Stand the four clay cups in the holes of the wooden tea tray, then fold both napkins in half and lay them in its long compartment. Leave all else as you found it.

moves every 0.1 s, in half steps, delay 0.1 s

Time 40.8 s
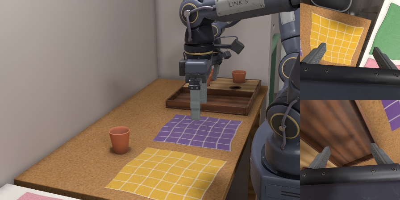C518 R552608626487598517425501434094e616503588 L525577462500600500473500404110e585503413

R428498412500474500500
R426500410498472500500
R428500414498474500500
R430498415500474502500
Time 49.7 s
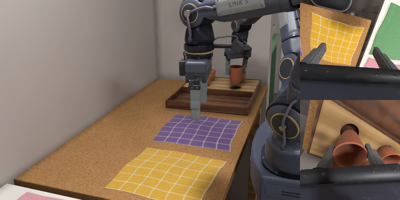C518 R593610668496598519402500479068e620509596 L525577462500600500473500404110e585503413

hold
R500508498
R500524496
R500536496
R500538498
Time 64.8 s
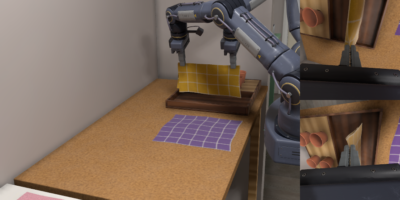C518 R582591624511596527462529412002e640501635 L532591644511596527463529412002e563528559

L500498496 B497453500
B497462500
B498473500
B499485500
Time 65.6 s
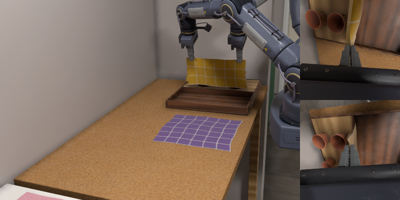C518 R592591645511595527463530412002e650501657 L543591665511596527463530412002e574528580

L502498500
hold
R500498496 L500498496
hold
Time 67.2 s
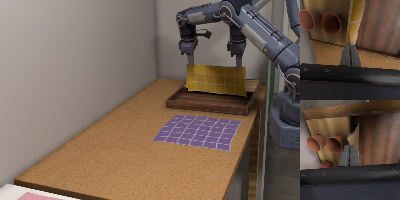C518 R592600644512595527463530412002e644503659 L543600665512595528463530412002e572529580

R482554451504500498500 L482552451504502498500
R478550446504500498500 L478548444506500498500
R480548446506500498500 L478546446506500498500
R480544450506500498500 L480544450506500498500
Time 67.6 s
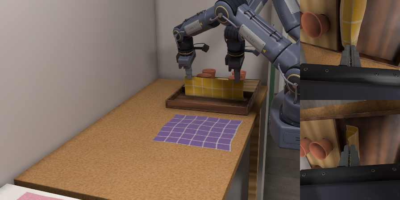C518 R588613633514594531463534413002e620510658 L538613654513594531463534414002e565528572

R481542453506500498500 L481542453504500496500
R483538455506500498500e430536473 L483538455506500496500
R483536457506500498500 L483536457506500496500
R483534459506500498500 L485534459506500496500
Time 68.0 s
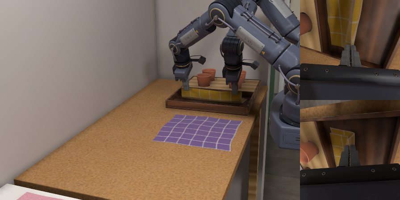C518 R584621625515593535463538415002e608516653 L535621646515593534463538415002e561529566

R485534459506500496500 L485534459506500496500
R487534461506500496500 L485532461506500498500
R488528469504500498514 L486528467506500498514
R493516481 L493516481
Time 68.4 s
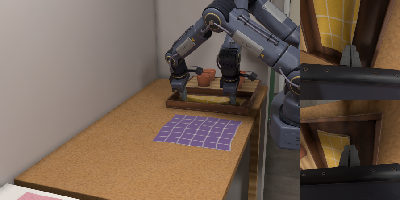C518 R580629616517590539464543417002e596523644 L531629637517591539464542417002e555531560

hold
L504498500
hold
hold
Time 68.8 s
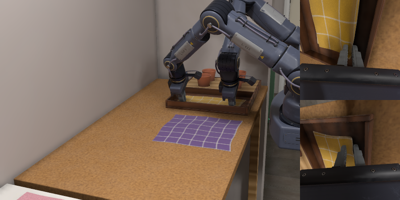C518 R579631614518590540464544417016e594525642 L530631635517590540464544418016e553532557

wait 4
L500500498
hold
hold
L502498498
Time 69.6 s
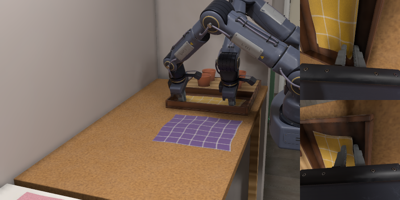C518 R579631614517590540464543417016e594525642 L530631635517590540464544417016e553532557

hold
R500494498 L502494498
R499474492 L499474492
R495450484 L495450484
R492438469498500502500e518478497 L490436469498498502500
R485440455494500504524e513484493 L487440453494498504524
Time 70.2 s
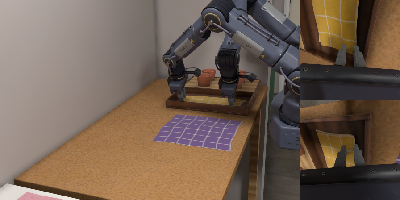C518 R579626612517590540464543417016e596522641 L529626633517590540464544418016e555529555

R479466430488500505500e497498482 L479464428486500505500
R475494408481500507500e480512470 L475494408479500507500
R472514394477498508500e471522464 L470512395477500510500
R470522389475498510500e469526462 L470520389475500510500
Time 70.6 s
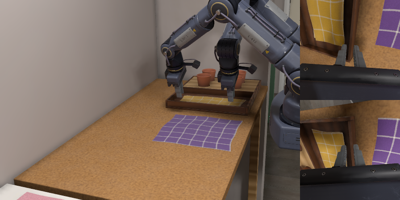C518 R574618598514594532463535414016e596521638 L525619619514594532464535414017e559521548

R472526394477500512500e469528462 L472524392475500510500
R472526394475500512500e471530460 L472524392475498510500
R474524396475500510500e475530460 L474522396477498510500
R473522400477500510500e477530460 L475522400477500510500
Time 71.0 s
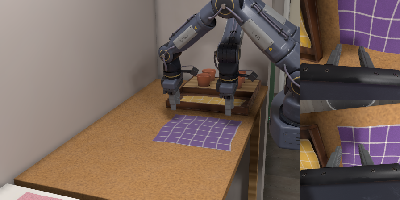C518 R568623575507599515462517409040e590527629 L518623596506599515462516409040e560518544

R478518418481498509500e480526466 L478516418479500509500
R484514443485498507500e488518477 L484510443485500507500
R492506471492500505500e493510489 L494506469492500503500
R499500490
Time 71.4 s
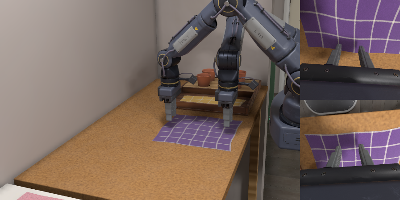C518 R563628558501600502462502408040e586532621 L513627578500600502462502408040e561517542

hold
hold
R502500500
hold
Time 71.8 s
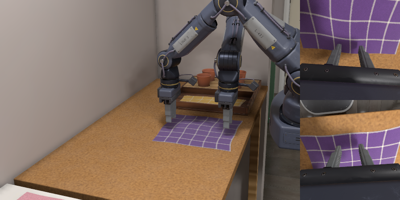C518 R562628556500600501462501408040e585532621 L513628576500600500462500408040e561517542

L502498502
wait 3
R502506500 L502506500
R502520498498500500500 L500520500
R500532498 L496530500
R500534498 L496532500
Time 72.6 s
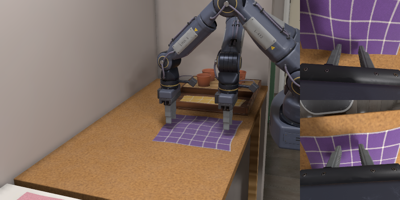C518 R562630556500600500462500408040e585533620 L513630577500600500462500408040e560518543

R502524498500502500500 L498524500500502500500
R502512498 L502514500
R502504500 L502506500
R502506500
